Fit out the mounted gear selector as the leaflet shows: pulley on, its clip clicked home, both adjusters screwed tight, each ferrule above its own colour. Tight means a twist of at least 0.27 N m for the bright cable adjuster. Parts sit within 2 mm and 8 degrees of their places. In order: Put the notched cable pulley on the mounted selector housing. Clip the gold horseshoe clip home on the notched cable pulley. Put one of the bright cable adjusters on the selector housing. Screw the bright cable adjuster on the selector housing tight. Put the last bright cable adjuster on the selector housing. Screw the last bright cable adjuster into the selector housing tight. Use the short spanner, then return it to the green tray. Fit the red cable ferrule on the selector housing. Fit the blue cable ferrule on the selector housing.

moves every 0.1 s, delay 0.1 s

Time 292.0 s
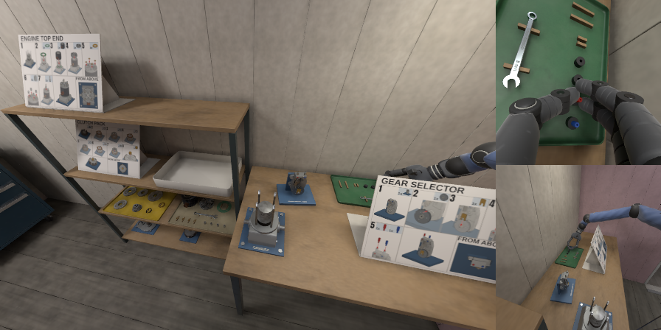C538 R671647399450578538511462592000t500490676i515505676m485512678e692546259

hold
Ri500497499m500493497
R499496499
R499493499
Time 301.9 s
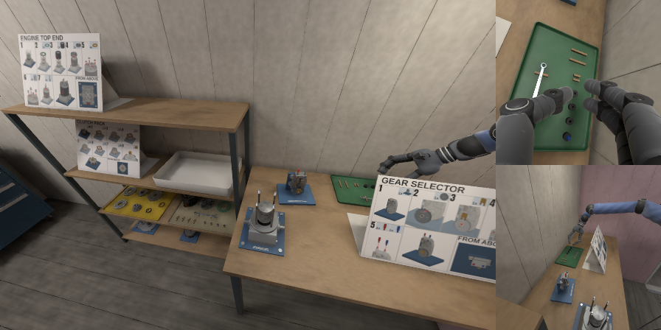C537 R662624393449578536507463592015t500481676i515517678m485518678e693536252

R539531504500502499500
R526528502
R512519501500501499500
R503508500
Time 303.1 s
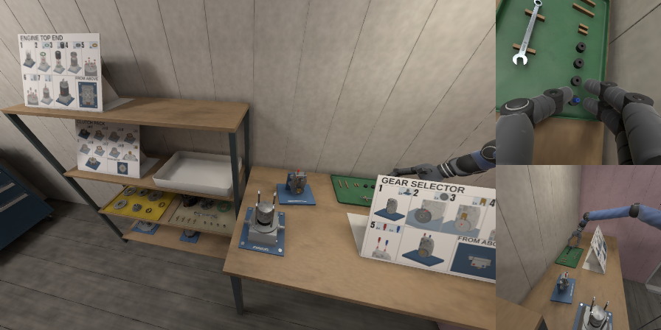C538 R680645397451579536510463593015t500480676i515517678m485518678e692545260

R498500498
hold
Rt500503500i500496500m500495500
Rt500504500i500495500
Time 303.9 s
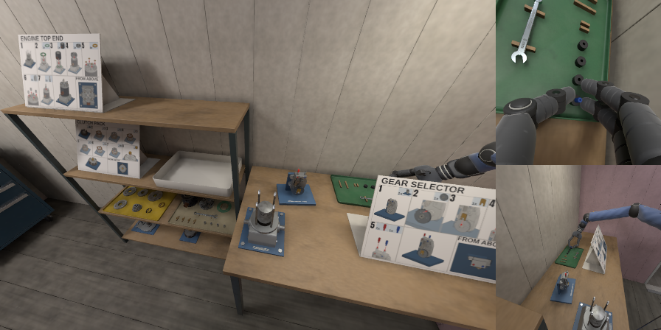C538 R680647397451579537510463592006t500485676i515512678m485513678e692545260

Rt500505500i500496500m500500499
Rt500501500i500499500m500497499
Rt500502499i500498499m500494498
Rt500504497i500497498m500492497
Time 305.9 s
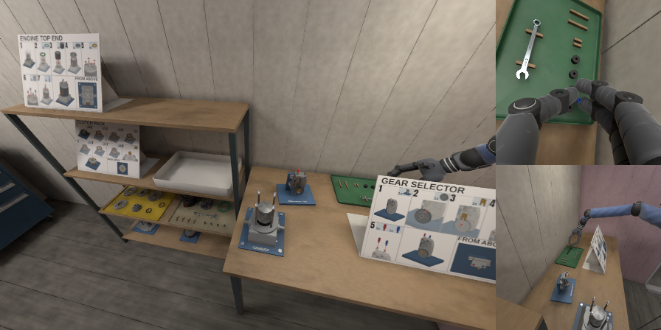C538 R675636396451579537511463592000t500489676i515505677m485510679e693541255

R449460492499504500500m500495498
R448461492499503500500t500504498i500499499
R448463492499503500500t500505498i500498499m500494497e501490492
R446465491499504500500t500506498e500490495
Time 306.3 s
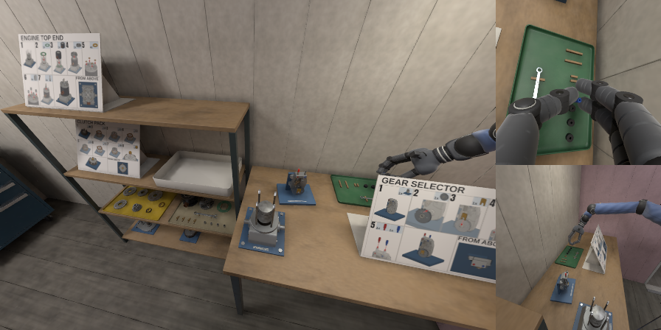C537 R655620393455580540516464592000t500489676i515505677m485510679e694537248

R444467491499504500500t500506498i500498499m500493497e499491499
R441470490499504500500t500505498e499493501
R439475490500504500500t500505498e498493504
R439480490500504500500t500506497i500498499m500492497e497493508
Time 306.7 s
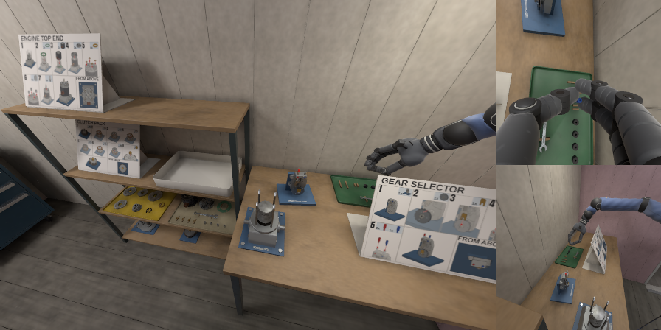C537 R632607390458581542522464591000t500490676i515504677m485510678e694532247

R439486490499504500500t500505498i500499499m500493497e496492513
R437491490499504500500t500504499i500499500m500494498e494493519
R436496490499504500500t500501500i500501501m500495499e493494523
R436500489500505500500e492495525
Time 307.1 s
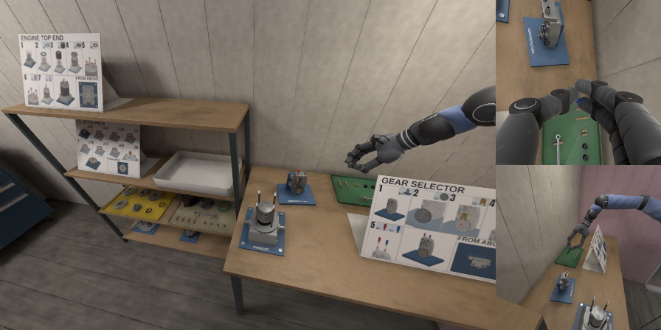C537 R606601385462581544528465589000t500490676i515504676m485510678e692528253

R437501489500505500500t500502499m500495498e489492529
R440501491500504500500t500503498i500499499e487491532
R453504497t500504498m500494497
R468507503500501501500
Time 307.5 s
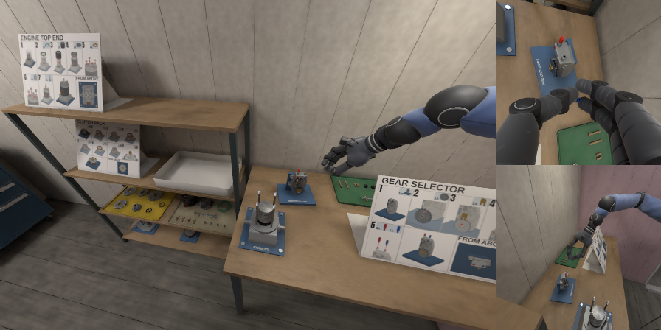C537 R581602381466582546534465587000t500489676i515505677m485510679e687523266

R484505504500501501500t500503499i500501500m500496498
Rt500502499
hold
hold
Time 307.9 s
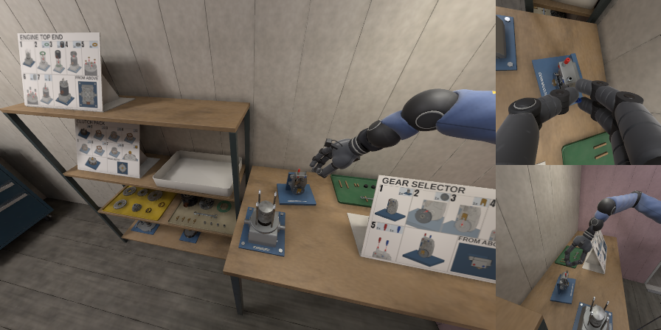C538 R573604382466582547536465587000t500489676i515505677m485510679e684523273

R490499501
R482499504501500499500
R477499505e490495518
R479500504501500498500
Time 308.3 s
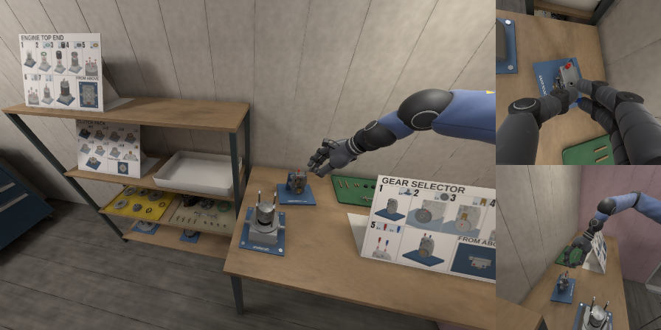C537 R569604383466581547535465587000t500489676i515505677m485510678e682523277

R485502502
R493504500
R497503499
hold
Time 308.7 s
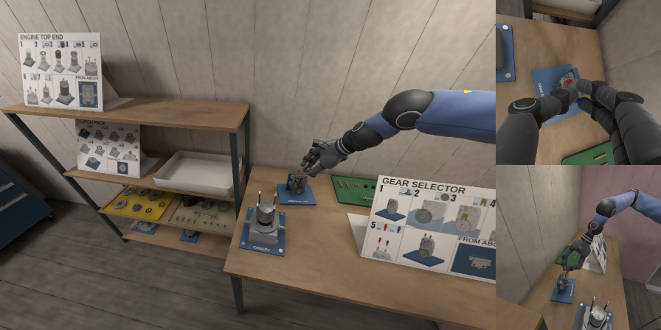C538 R564605384468582548535463586000t500489676i515505677m485510678e679521282

hold
R498498500
hold
hold
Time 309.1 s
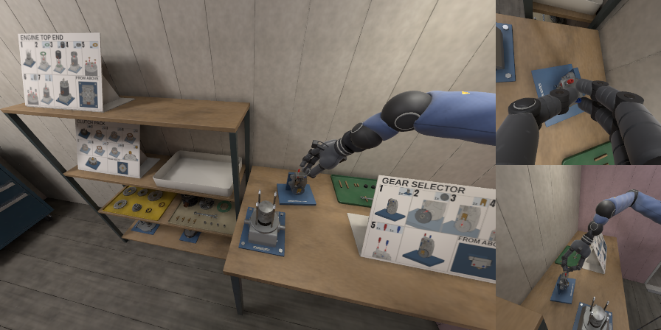C538 R563606385468582548535463586000t500489676i515505677m485510678e679522283

R499500499
R499502499
R499504499
R499503499
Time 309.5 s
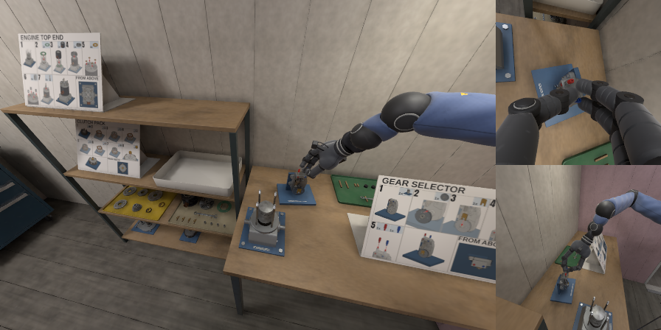C538 R563607385468582548535463586000t500489676i515505677m485510678e679522283

R499502499
Rt500503499i500499500m500494498
Rt500503499
Rt500504499i500498500m500493498
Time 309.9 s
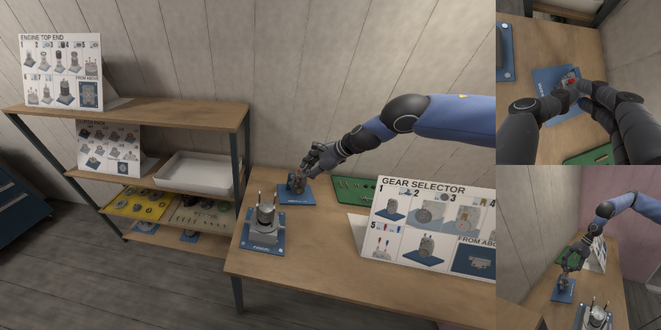C538 R563607385468582548535463586000t500490675i515505677m485511678e679523283

Rt500505499i500497499m500492497
R499495499m500491497
R501491498501500500500t500504498
R508491496503500499500t500505498i500497499m500490497
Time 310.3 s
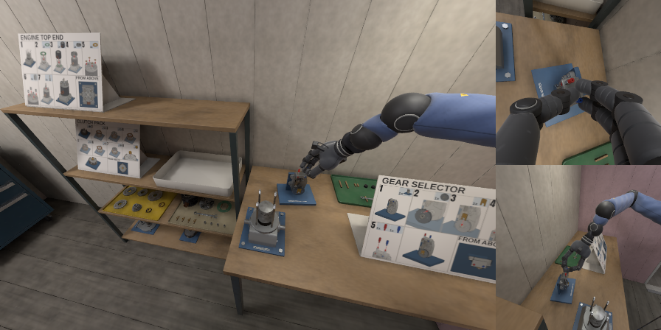C538 R564606384468582548535463586000t500490676i515505677m485510679e679522283

R515494493504500498500t500503498i500499499m500493497e511501479
R518496491505500498500t500502500i500500501m500494498
R517497491505500498500i500501500
R511498494m500495498
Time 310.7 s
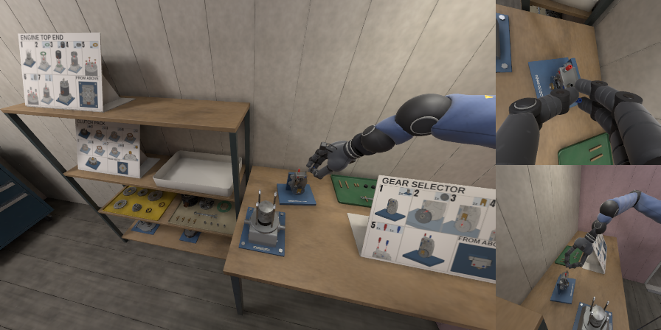C538 R570604382469579553534457584000t500489676i515505677m485510679e683522276

Rt500503499
hold
hold
R491499503500500501500
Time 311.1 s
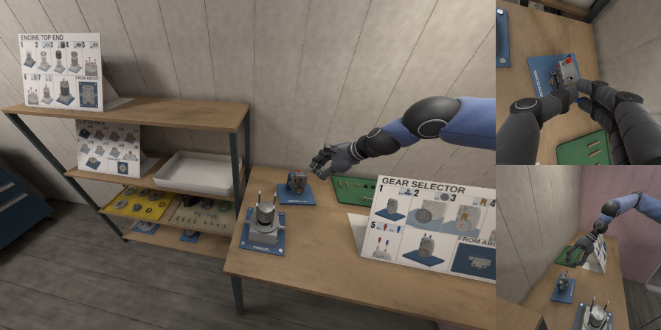C538 R572604381470579554533456583000t500489677i515505677m485510679e684524272

R484499506499500502500
R480499508498500503500
R480499507498500503500
R486502504499500502500e496500508
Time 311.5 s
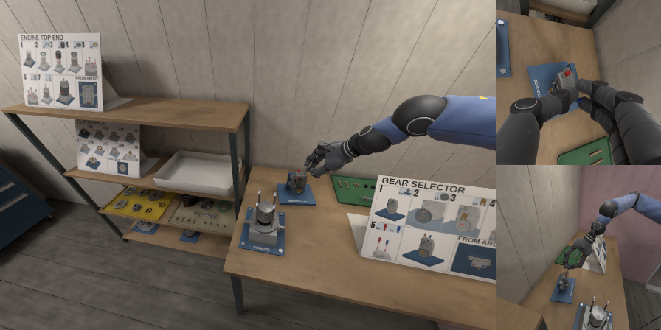C538 R566604384467579552535459584000t500489677i515505677m485510679e682524277

R493504502e499502503
R497502500
hold
hold
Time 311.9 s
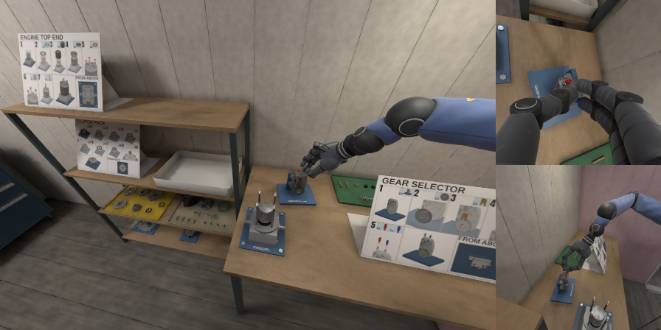C538 R563606385466578552535459584000t500489677i515505677m485510679e681524280

R499501499
R499503499
R499504499
R499503500
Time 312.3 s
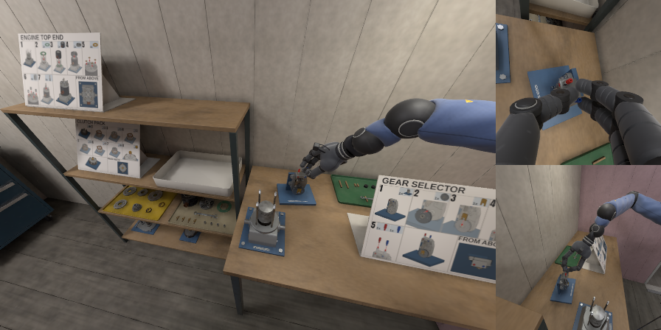C538 R564607385466578552535459584000t500489677i515505677m485510679e681524280

hold
hold
R499499499t500504498i500499500
Rm500494498
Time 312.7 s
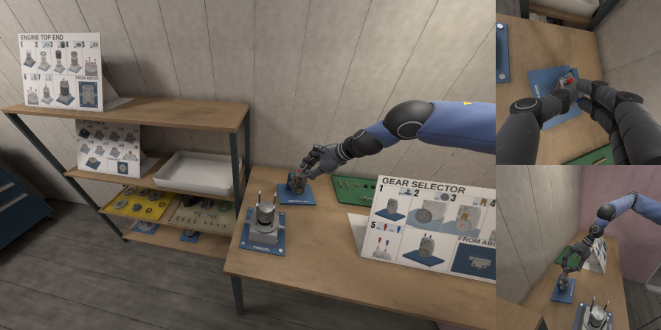C538 R564608385466578552535459584000t500489677i515505677m485510679e681525281

hold
R498501500m500494497
R498503500t500504498
R499503499i500499499
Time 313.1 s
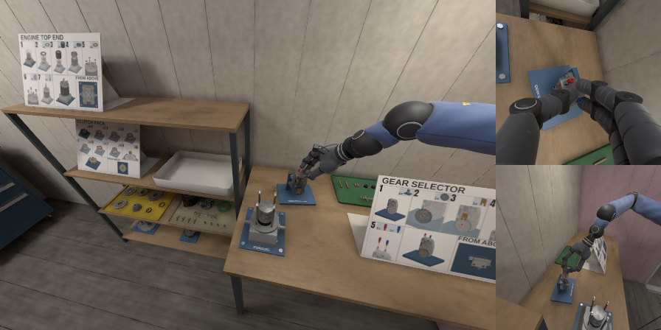C538 R563608385466578552535460584000t500490676i515505677m485510679e681525281

hold
Rt500505498i500498499
Rt500506498m500493498
Rt500507497i500497499m500492497
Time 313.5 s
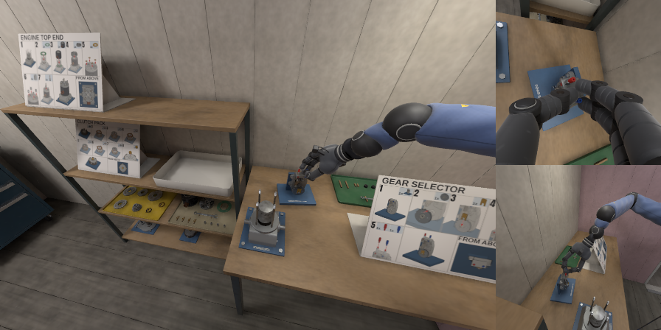C538 R564609385466578552535459584000t500490676i515504676m485510679e681526281

hold
R498500499
hold
hold
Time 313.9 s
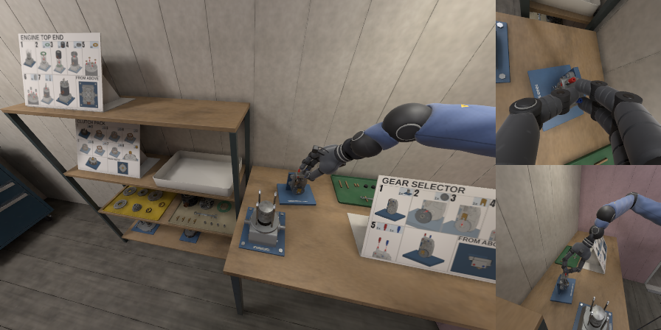C538 R563609385466578552535459584000t500490676i515504676m485510679e681526281

hold
Rt500503499i500499500m500495498
Rt500501500i500499500m500499500
Rt500498500i500502500m500501500
Rt500497500i500503500m500503500
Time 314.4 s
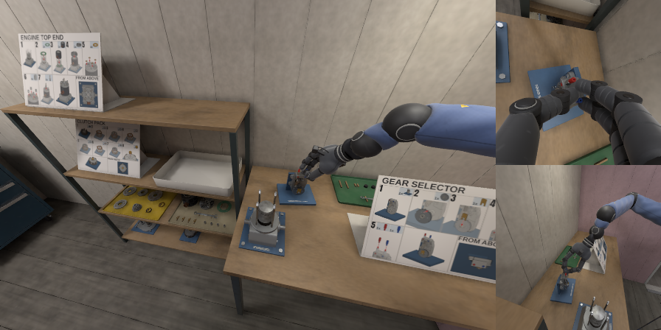C538 R563609385466578552535459584000t500490676i515504677m485510679e681526281

Rt500496500i500505500m500504500
Rt500492500i500510500m500508499
Rt500491500i500510501m500506499
Rt500494500i500509501
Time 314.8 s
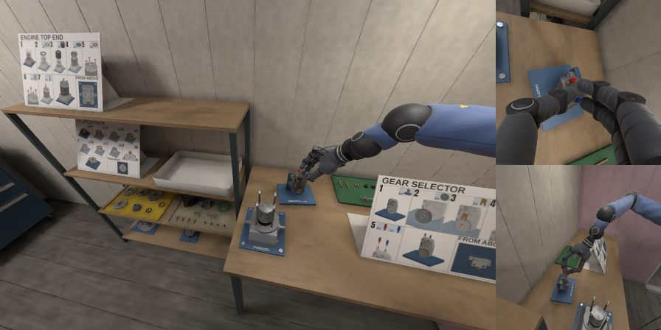C538 R563610385466578552535459584004t500485676i515509676m485515679e681526281

Rt500498500m500501500
Ri500503501
R501496497t500492500i500511501m500509500
R504489493t500488501i500513501m500512500
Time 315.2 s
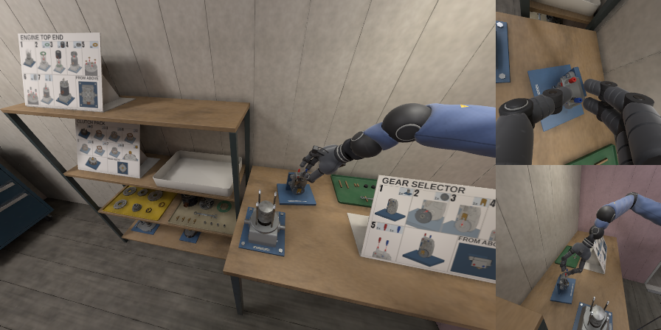C538 R563609385466578552535459584016t500480676i515517677m485518678e681526281

R510480486t500489500
R517473480t500494500e513492468
R520470477e515492462
R520471479e513494464
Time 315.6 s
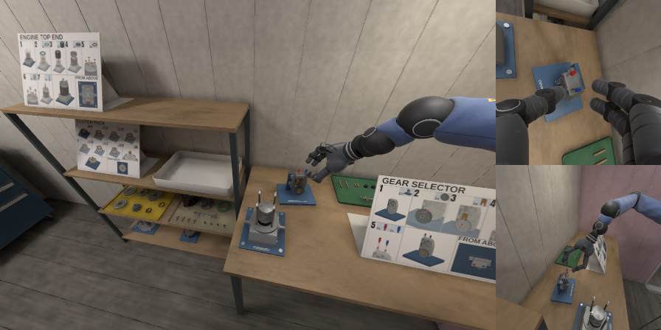C538 R568603380466578552536459584039t500468676i515529678m485530678e684524273

R514479485e509497474
R505489493
hold
R498500500
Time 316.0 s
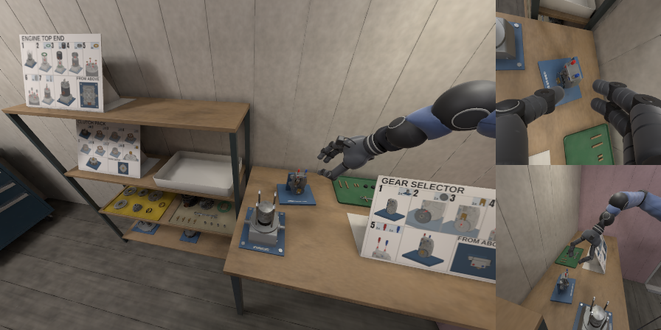C537 R574594374466578552536459584040t500468676i515530678m485530678e688521263

hold
hold
hold
R499498499
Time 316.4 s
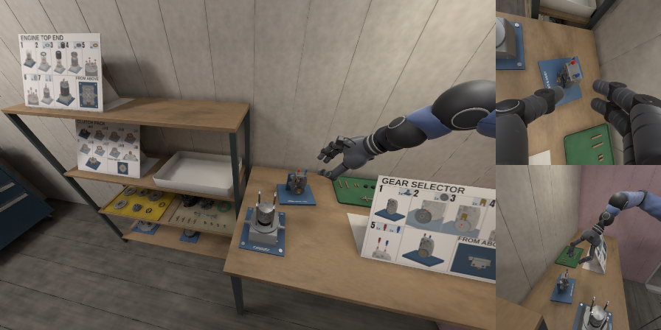C537 R574594374466578552535459584040t500468676i515530678m485530678e688521263

R499499499
R499499499
hold
hold
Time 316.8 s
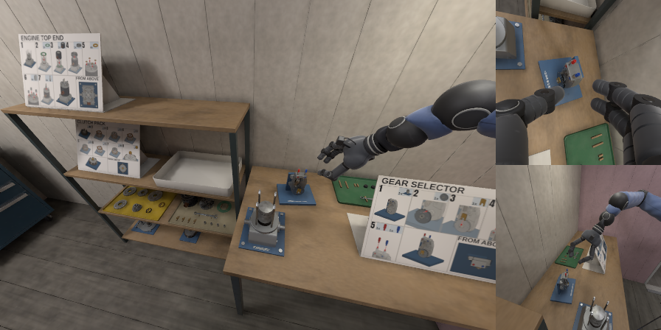C537 R574594373466578552535459584040t500468676i515530678m485530678e688521263

hold
hold
hold
